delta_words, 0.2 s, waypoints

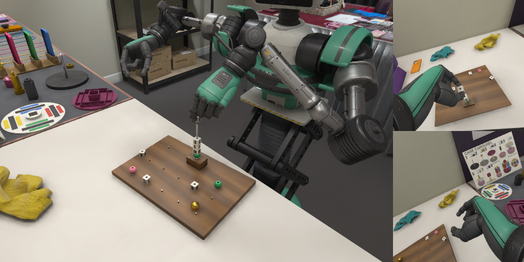R -181 341 798, 5 57 -82, -100 -1 -7, 18, tips 15 24 124, 15 70 125, 7 43 75, -10 40 66, -21 39 60. L 5 380 619, -30 93 19, 56 1 83, 3, tips 15 -35 124, 16 -62 125, 7 -45 62, -10 -42 56, -22 -42 51. Camera 557, 0 57 82, 100 0 0

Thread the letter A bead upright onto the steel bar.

R right 0 open 1t500500500i500500500m500500500r500500500l501500500 L down 6 tipright 1 close 3t501491497i501510497m500500500r500500500l501500500
